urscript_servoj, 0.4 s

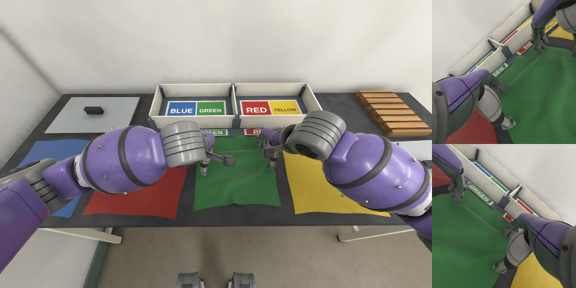R joints 55 47 -42 129 31 -86 47, 438 -150 32, -9 -1 -100, 98 16 -9, 67, tips 15 7 124, 21 87 125, 4 90 125, -12 91 122. L joints 74 32 -70 126 25 -96 69, 420 29 31, -9 1 -100, -99 14 9, 67, tips 15 -6 125, 21 -86 125, 4 -90 125, -12 -92 121. Torso joints 398. Base. Head 0 54. Camera 170 0 468, 58 0 -81, 0 -100 0
servoj([0.9517, 0.8164, -0.7318, 2.2567, 0.5431, -1.4987, 0.8193]) # right
rq_move(78) # right
set_thumb([0.015, 0.007, 0.124]) # right
set_index([0.021, 0.087, 0.125]) # right
set_middle([0.004, 0.090, 0.125]) # right
set_ring([-0.012, 0.091, 0.122]) # right
servoj([1.2948, 0.5500, -1.2183, 2.2078, 0.4342, -1.6738, 1.2063]) # left
rq_move(77) # left
set_thumb([0.015, -0.006, 0.125]) # left
set_index([0.021, -0.086, 0.125]) # left
set_middle([0.004, -0.090, 0.125]) # left
set_ring([-0.012, -0.092, 0.121]) # left
set_torso([0.398])
set_base([0.000, 0.000, 0.0000])
set_head([0.0010, 0.9492])

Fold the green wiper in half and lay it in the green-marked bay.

servoj([0.8724, 0.8464, -0.7422, 2.3331, 0.4264, -1.4474, 0.8692]) # right
rq_move(112) # right
set_thumb([0.015, 0.013, 0.124]) # right
set_index([0.021, 0.082, 0.125]) # right
set_middle([0.004, 0.084, 0.125]) # right
set_ring([-0.012, 0.084, 0.122]) # right
servoj([1.2659, 0.5612, -1.2588, 2.2530, 0.3180, -1.6605, 1.2370]) # left
rq_move(112) # left
set_thumb([0.015, -0.013, 0.125]) # left
set_index([0.021, -0.082, 0.125]) # left
set_middle([0.004, -0.084, 0.125]) # left
set_ring([-0.012, -0.085, 0.121]) # left
